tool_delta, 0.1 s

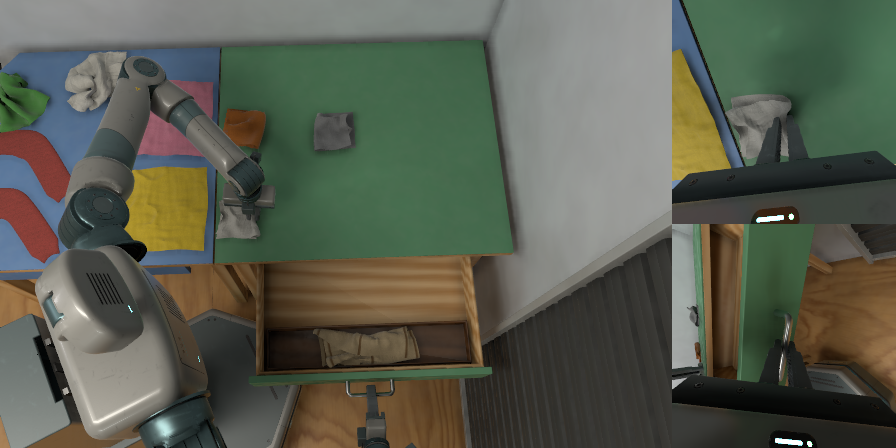R 105 1629 106, -2 61 79, 3 79 -61, 12. L -219 1523 573, -6 100 1, 100 6 -3, 11. Base. Camera 2357, 1 94 34, 100 -1 0

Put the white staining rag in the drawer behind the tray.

R500501500500500501494 L500499501501500499497
